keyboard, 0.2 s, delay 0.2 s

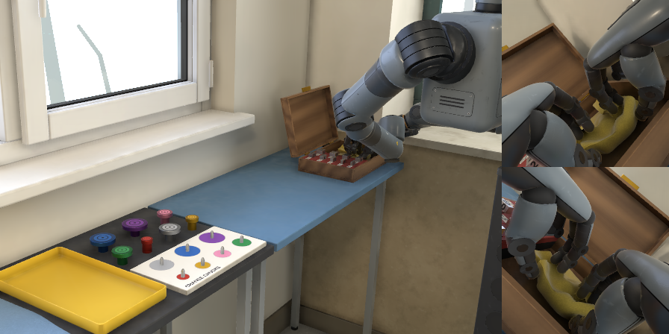R 402 584 2056, -36 92 15, -87 -39 32, 23, tips 18 27 124, 25 67 124, 6 67 124, -13 41 65. L 357 579 1997, -16 90 40, 50 42 -76, 23, tips 17 -27 123, 25 -66 124, 6 -67 124, -13 -40 66. Base. Camera 618, 1 30 95, 100 -3 0

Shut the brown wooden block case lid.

R> d1 r24 z7 thumb 1 -2 0 index 0 2 0 middle 0 2 0 L> d1 r23 s5 z6 thumb 0 1 0 index 0 -1 0 middle 0 -1 0
